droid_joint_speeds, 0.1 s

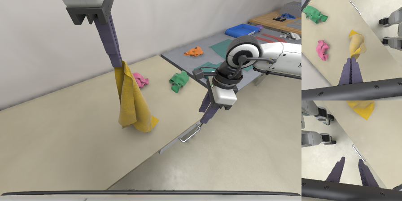R joints 98 53 -98 116 -83 88 -16, 394 -216 982, -5 1 -100, 98 -19 -5, 45. L joints 122 27 -84 99 112 -103 -13, 417 91 1212, 17 1 -98, -98 -4 -18, 3. Torso joints 405. Base. Head 0 50. Camera 147 0 1369, 64 0 -77, 0 -100 0

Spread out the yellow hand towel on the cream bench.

[0.00, 0.00, 0.00, 0.00, 0.00, 0.00, 0.00, 0.65, 0.00, -0.01, 0.00, -0.01, 0.00, 0.00, 0.01, 1.00, 0.000, 0.000, 0.000, 0.00, 0.00, 0.00]
